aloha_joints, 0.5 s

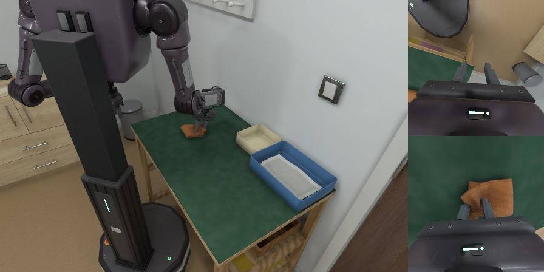R joints 2 8 9 69 -60 -70 15, 385 -231 20, -10 18 -98, -52 83 21, 28. L joints -27 17 -5 111 -44 -73 29, 294 204 97, 8 0 -100, 46 89 4, 41. Torso joints 946. Base. Camera -658 -532 803, 77 21 -61, 26 -96 1
[-0.469, 0.299, -0.088, 1.943, -0.767, -1.269, 0.498, 0.37, 0.037, 0.138, 0.154, 1.197, -1.041, -1.227, 0.269, 0.25, 0.946, 0.000, 0.000, 0.000]

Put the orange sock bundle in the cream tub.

[-0.469, 0.297, -0.087, 1.944, -0.769, -1.271, 0.498, 0.37, 0.015, 0.133, 0.128, 1.221, -1.019, -1.227, 0.280, 0.06, 0.946, 0.000, 0.000, 0.000]
